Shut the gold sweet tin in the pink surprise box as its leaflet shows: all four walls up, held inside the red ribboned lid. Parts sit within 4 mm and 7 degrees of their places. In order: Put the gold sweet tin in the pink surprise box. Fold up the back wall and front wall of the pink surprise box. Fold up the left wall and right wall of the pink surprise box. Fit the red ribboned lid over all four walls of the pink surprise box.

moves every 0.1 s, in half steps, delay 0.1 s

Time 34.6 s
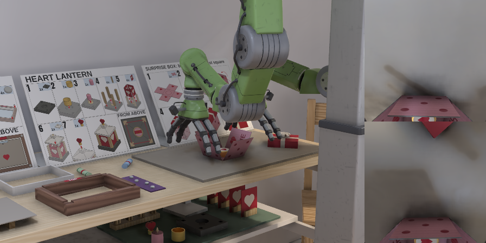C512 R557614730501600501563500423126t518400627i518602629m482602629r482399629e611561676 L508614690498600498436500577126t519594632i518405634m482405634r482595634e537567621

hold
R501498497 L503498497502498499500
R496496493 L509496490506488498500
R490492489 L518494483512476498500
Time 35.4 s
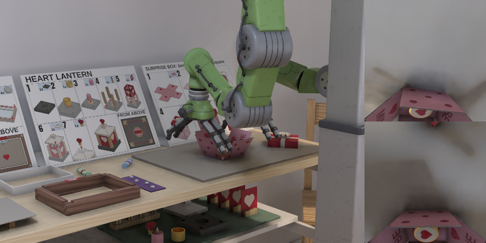C512 R555613728501600501563500423126t518400627i518602629m482602629r482399629e610561676 L512612687500600508422495563126t519600627i518397629m482398629r482601630e541570611

R476490479 L537492479521456493500
R473492476 L538494481521456493500
R472494474 L538496483521456493500
R472496474498500501500 L540498486521456495500
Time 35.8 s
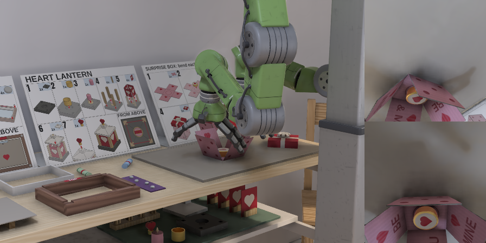C512 R549611723500600501563500422126t518400627i518602629m482602629r482399629e609560676 L521611682498597524405491529126t519600627i518397629m482398629r482601630e546571597

R473498476 L541498490524456496500
R473498476 L544500493524456496500
R475500477 L546504499525458500500
R478502478 L548508505526458502500
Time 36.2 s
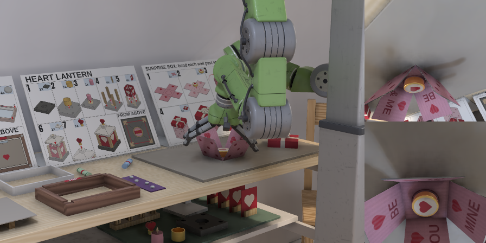C512 R543610718501600500563500422126t518400627i518602629m482602629r482399629e606560676 L529610680491592538400492495126t519600627i518397629m482398629r482601630e547569582

R479502482 L548510511528460503500
R481502481 L548510517529460505500
R482504483 L546512524532462506500
R484504484 L541512528532464508500
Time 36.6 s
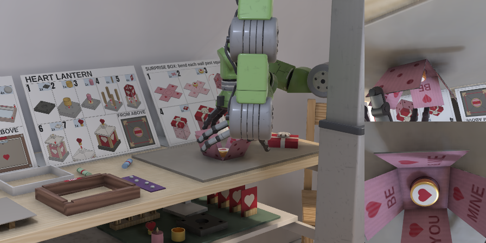C512 R538611714501600500563500422126t518400627i518602629m482602629r482399629e604560676 L537612682477584549406492468126t519600627i518397629m482398629r482601629e537568577

R487504487 L536512530530468509500
R490504489 L529510530529474509500
R490502491 L520508527522480509500
R491500492 L512506521517486507500
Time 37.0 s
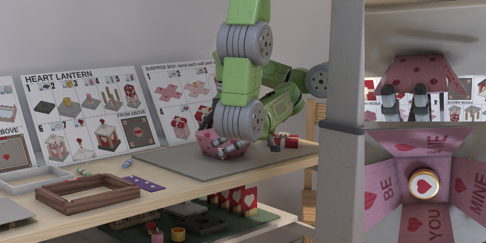C512 R534612711501600500563500422126t518400627i518602629m482602629r482399629e602560676 L546614690456568559419498442126t519600627i518397629m482398629r482601630e533571587

R496500493 L506504513
hold
L499500498500500500500
hold
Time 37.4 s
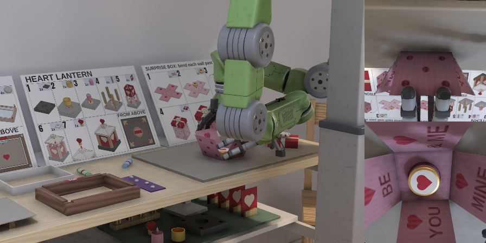C512 R533612710500600500563500422126t518400627i518602629m482602629r482399629e601561676 L547615693450562561422500437126t519600627i518397629m482398629r482601630e535572592

Rt500504503i500497502m500497502r500503502 L501498497
R500490500t500509508i500490506m500491506r500510506 L501498497
R500482500499500503500t500513510i500487508m500487508r500513508 L501500497
R502480499t500512509i500487508m500488508r500513508 L499500498
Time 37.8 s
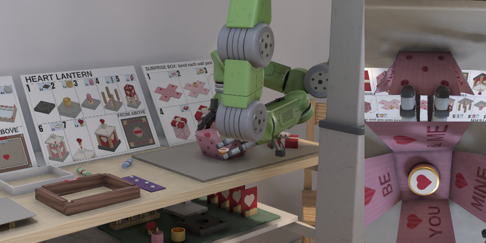C512 R533612710500600500563500422126t518401629i518601630m482601630r482400630e601560676 L547615693450561561423500437126t519600627i518397629m482398629r482601629e534572592

R502482499t500511509i500488508m500489507r500511508 L498500501
R502484499t500509507i500488508m500489507r500512508 L497500503503500501500
R501486497t500509506i500489507m500487508r500511507 L494502506
R501488497t500511505i500489506m500488507r500513506 L493502511503500503500
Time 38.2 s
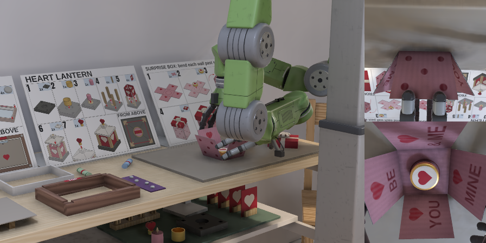C512 R533608710499600500563500422126t518417642i518584640m482585640r482416641e601559676 L546615693450561561423500437126t519600627i518397629m482398629r482601630e535572591

R500490500t500509503i500489504m500488504r500512503 L492500513503500503500
Rt500507502i500489502m500488502r500511502 L488500515503500503500
Rt500505501i500489501m500489501r500511501 L486502515503500503500
Rt500504500i500488500m500488500r500512500 L488502515505500502500
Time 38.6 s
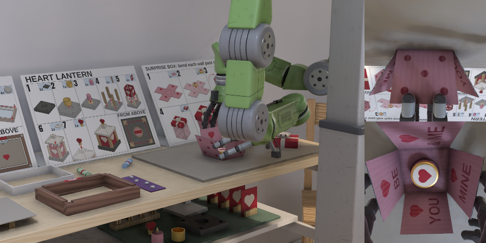C512 R533606710499600500563500422126t518429647i518571646m482570646r482431647e601559676 L544616696449559562423500437126t519600627i518397629m482398629r482601630e536572592

Rt500505500i500488500m500488500r500511500 L488502515505500502500
R502500499t500509500i500488500m500488500r500511500 L488502515503500503500
R500502500t500510500i500488500m500488500r500512500 L488502515503500503500
R500502500t500509500i500488500m500488500r500512500 L489502512503500503500
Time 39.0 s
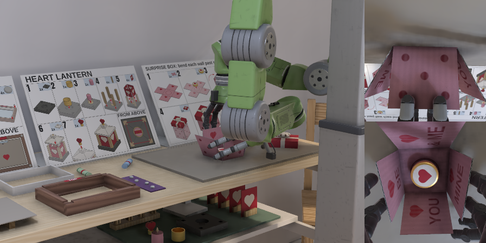C512 R533606710499600499563500422108t518434647i518558647m482558647r482443647e601559676 L541616700448556564423500437126t519600627i518397629m482398629r482601629e537573593

R500502500t500508500i500495500m500495500r500505500 L491500511503500503500
R500502500t500508500i500495500m500495500r500505500 L492500509503500503500
Rt500509500m500497500 L494500506
R501500497t500504500i500499500m500499500r500501500 L497500503
